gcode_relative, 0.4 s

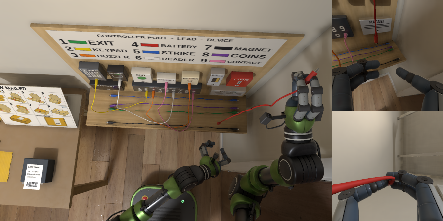R 582 -295 806, 52 24 82, -85 7 52, 0, tips 0 -7 126, 12 5 129, -12 12 131. L 489 -237 178, 77 -36 -53, -42 -91 -1, 30, tips 0 24 129, 12 -23 130, -12 -23 130. Base. Camera 394 -37 1268, 22 3 -98, 5 -100 -2

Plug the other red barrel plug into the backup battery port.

G4 P0
